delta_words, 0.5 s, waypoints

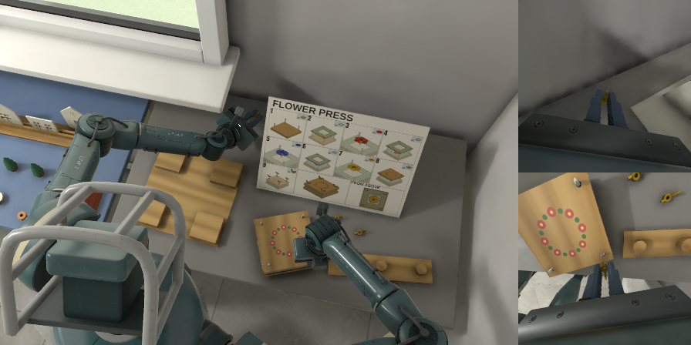R 134 1275 366, 0 100 -1, 100 0 9, 12. L -11 1303 800, 52 46 72, 67 30 -68, 12. Base. Camera 1358, 0 90 43, 100 0 0

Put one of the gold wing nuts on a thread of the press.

R right 0 close 3 L left 65 up 39 near 174 tipnear 7 cw 2 tipright 4 close 3 B500500500
